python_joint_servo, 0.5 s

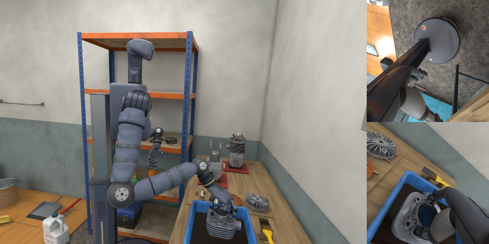R joints -12 29 -2 119 3 -77 45, 425 -345 98, -1 0 -100, 88 -48 -1, 58, tips 16 14 125, 24 86 125, 6 89 126, -10 41 58, -21 40 53. L joints -39 14 9 136 54 -102 136, 199 150 119, 26 -88 -40, 57 -20 80, 96, tips 15 12 123, 21 -106 124, 4 -106 125, -13 -107 122, -28 -104 102. Torso joints 827. Base. Camera 116 -969 602, 20 96 -18, 98 -19 5
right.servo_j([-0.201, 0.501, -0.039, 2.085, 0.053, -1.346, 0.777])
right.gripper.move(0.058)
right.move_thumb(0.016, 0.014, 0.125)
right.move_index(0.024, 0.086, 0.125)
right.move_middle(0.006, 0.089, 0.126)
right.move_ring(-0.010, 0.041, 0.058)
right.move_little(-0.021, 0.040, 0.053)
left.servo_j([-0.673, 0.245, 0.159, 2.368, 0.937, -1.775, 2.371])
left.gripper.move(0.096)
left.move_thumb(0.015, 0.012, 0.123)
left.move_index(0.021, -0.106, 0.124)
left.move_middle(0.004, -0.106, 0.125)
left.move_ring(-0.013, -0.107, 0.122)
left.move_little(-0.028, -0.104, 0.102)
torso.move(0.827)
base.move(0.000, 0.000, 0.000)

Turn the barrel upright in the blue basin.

right.servo_j([-0.299, 0.628, 0.043, 2.126, 0.258, -1.221, 0.639])
right.gripper.move(0.042)
right.move_thumb(0.019, 0.060, 0.108)
right.move_index(0.022, 0.059, 0.121)
right.move_middle(0.006, 0.061, 0.119)
right.move_ring(-0.011, 0.042, 0.057)
right.move_little(-0.021, 0.041, 0.052)
left.servo_j([-0.678, 0.245, 0.163, 2.367, 0.940, -1.772, 2.365])
